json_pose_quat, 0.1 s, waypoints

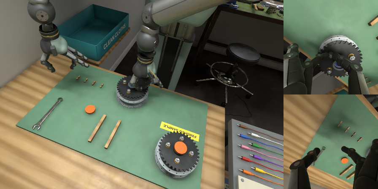R 466 -391 145, -1 0 -100, -64 77 0, 58, tips 0 -39 145, 23 103 129, 0 37 146, -23 101 131. L 387 -52 100, 0 1 -100, 67 -74 -1, 8, tips 0 14 144, 23 -89 140, 0 -12 145, -23 -86 141. Base. Camera 869 65 626, -64 -15 -76, -34 94 10
{"right": {"position": [0.466, -0.391, 0.145], "rotation": [0.003, 0.342, -0.940, -0.002], "gripper": 0.058, "thumb": [0.000, -0.039, 0.145], "index": [0.023, 0.103, 0.129], "middle": [0.000, 0.037, 0.146], "ring": [-0.023, 0.101, 0.131]}, "left": {"position": [0.387, -0.052, 0.100], "rotation": [0.005, -0.933, -0.359, 0.000], "gripper": 0.008, "thumb": [0.000, 0.014, 0.144], "index": [0.023, -0.089, 0.140], "middle": [0.000, -0.012, 0.145], "ring": [-0.023, -0.086, 0.141]}, "base": [0.000, 0.000, 0.000]}

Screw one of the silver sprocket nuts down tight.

{"right": {"position": [0.466, -0.390, 0.145], "rotation": [0.003, 0.335, -0.942, 0.001], "thumb": [0.000, -0.038, 0.145], "index": [0.023, 0.104, 0.129], "ring": [-0.023, 0.103, 0.129]}, "left": {"position": [0.388, -0.052, 0.101], "rotation": [0.000, -0.975, -0.222, 0.001], "gripper": 0.007, "thumb": [0.000, 0.015, 0.144], "middle": [0.000, -0.013, 0.145], "ring": [-0.023, -0.088, 0.140]}}
